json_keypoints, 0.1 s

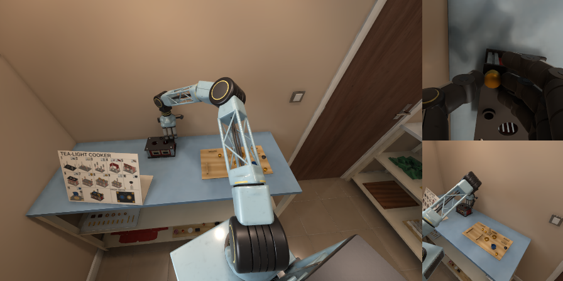R 882 26 993, 0 0 -100, -96 29 0, 20, tips 0 -23 176, 30 20 178, 0 21 178, -30 19 178. Base. Camera 13 165 1756, 63 -33 -70, -46 -89 0
{"arm": {"points": [882.6, 26.0, 1113.4, 901.3, 19.6, 993.3, 862.7, 31.4, 993.5], "thumb": [0.0, -22.8, 175.8], "index": [30.3, 19.9, 177.8], "middle": [0.0, 20.8, 178.4], "ring": [-30.3, 18.8, 177.9]}, "base": [0.0, 0.0, 0.000]}

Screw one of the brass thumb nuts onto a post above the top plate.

{"arm": {"points": [882.8, 25.8, 1113.1, 891.4, 17.8, 993.1, 872.7, 33.3, 993.2], "thumb": [0.0, -8.5, 170.9], "index": [30.3, 15.0, 176.3], "middle": [0.0, 13.6, 175.9], "ring": [-30.3, 14.0, 176.4]}, "base": [0.1, 0.0, 0.000]}
